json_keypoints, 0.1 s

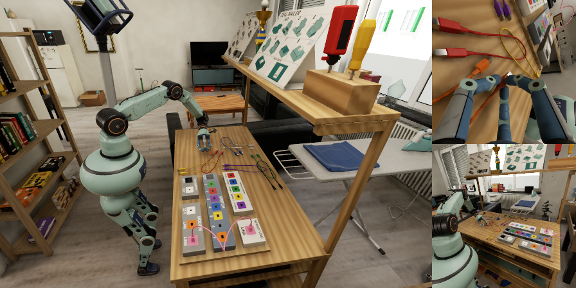R 469 159 862, -3 -82 -57, -87 -26 41, 12, tips 0 -15 146, 10 6 145, -13 8 145. Base. Camera 356 -1007 1580, 14 85 -50, 99 -16 0
{"arm": {"points": [472.2, 257.1, 930.5, 482.8, 162.8, 855.4, 455.2, 154.6, 868.3], "thumb": [0.0, -14.6, 145.9], "index": [10.0, 6.0, 144.8], "middle": [-12.8, 8.1, 145.5]}, "base": [0.0, 0.0, 0.000]}

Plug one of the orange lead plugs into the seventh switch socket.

{"arm": {"points": [472.5, 256.1, 945.9, 478.3, 161.2, 872.0, 460.7, 156.1, 879.9], "thumb": [0.0, -9.0, 142.9], "index": [5.0, 2.9, 141.8], "middle": [-5.7, 3.1, 141.4]}, "base": [0.0, -0.1, 0.000]}
